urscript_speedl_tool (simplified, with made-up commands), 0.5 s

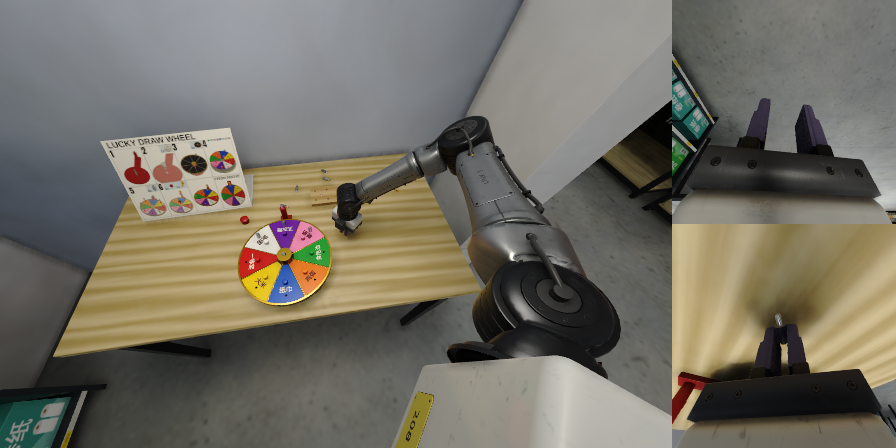R 37 701 440, -1 100 0, 77 0 -63, 12. L -351 549 -232, 0 100 0, 100 0 -6, 34. Base. Head -56 57. Camera 737, 0 83 55, 100 0 0

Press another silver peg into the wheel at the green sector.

right: speedl(in_tool([-0.104, 0.002, -0.094, 0.11, -1.31, 0.30]), a=5)
right: rq_move(254)
left: speedl(in_tool([0.000, 0.000, 0.000, 0.00, 0.00, 0.00]), a=5)
left: rq_move(163)
set_base([0.000, 0.000, 0.000])
set_head([0.00, 0.00])
